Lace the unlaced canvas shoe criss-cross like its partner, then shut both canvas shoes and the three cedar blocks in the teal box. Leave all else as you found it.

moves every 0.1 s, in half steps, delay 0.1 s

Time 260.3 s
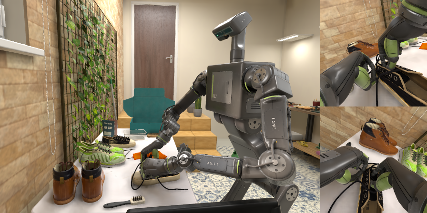C508 R485602465501597474400500496005t515532624i515561625m506544575r490540567l479539560e514556556 L483603457464581546591542497000t516462607i520449609m507455566r490458559l479460553e584562390

L502502507
hold
Lt502496498
hold
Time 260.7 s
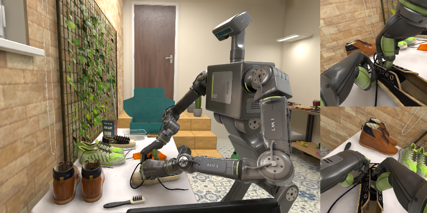C508 R484602465501597474400500496005t515533624i515561625m506544575r490540567l479539560e514556556 L483604459464580549591542499000t516462607i519449609m507455566r490458559l479460553e584563392

hold
hold
hold
hold
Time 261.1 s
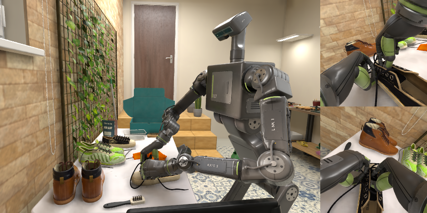C508 R484602465501597474400500496005t515533624i515561625m506544575r490540567l479539560e514556556 L483604459464580548591542498000t516463607i519449608m507455566r490458559l479460553e584563392

hold
R497500501t501499501
R494504500
R496508501
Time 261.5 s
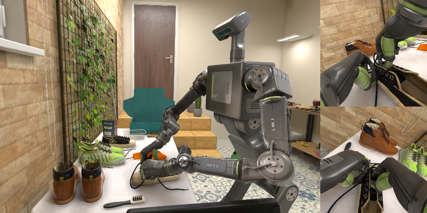C508 R484602465501597474400500496005t514532624i515561625m506544575r490540567l479539560e514556556 L483604459464580548591542498000t516463607i519449608m507455566r490458559l479460553e584563392

R499508502t502501500
R501508503
Ri500502501
Rt500507500i500497501
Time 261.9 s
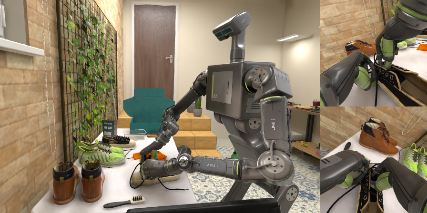C508 R484603465501596474400500496005t515531625i516560625m506544575r490540567l479539560e514556556 L484604459464580548591542498000t516463607i519449608m507455566r490458559l479460553e584563392

hold
Rt500508499i500495500
Rt500509499i501494500
Rt500509499i501494500
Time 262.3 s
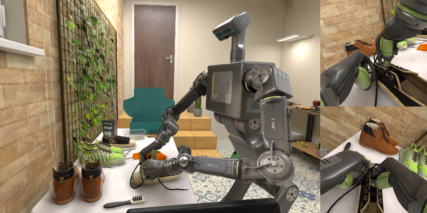C508 R484603465501596474400500496000t515535626i516557626m506544574r490540567l479539560e514556556 L483604459464580548591542498000t516463607i519449608m507455566r490458559l479460553e584563392

R499508502i501494499
Rt500509499i501493498
hold
Rt500508497r500500499
